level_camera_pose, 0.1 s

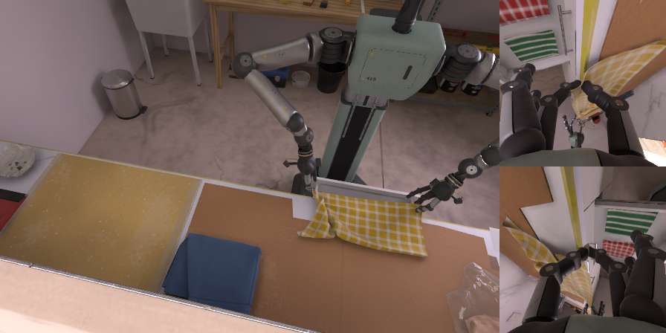R 257 1098 729, 17 87 -46, 20 43 88, 0, tips 0 -1 143, 23 78 145, 0 10 148, -23 78 145. L 688 1094 629, -57 77 -28, -19 -46 -87, 0, tips 0 7 145, 23 -77 145, 0 -9 148, -23 -77 146. Base. Camera 1979, 0 79 61, 100 -1 0
R564774432517587454520543588000t500500500i500500500m500500500r500500500 L672774407443577472481454413000t500500500i500500500m500500500r500500500 B500500500

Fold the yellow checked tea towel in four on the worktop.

R564775432518587453521543588000t500521487m500462474 L672774407442577471481454413000t500488495m500521490
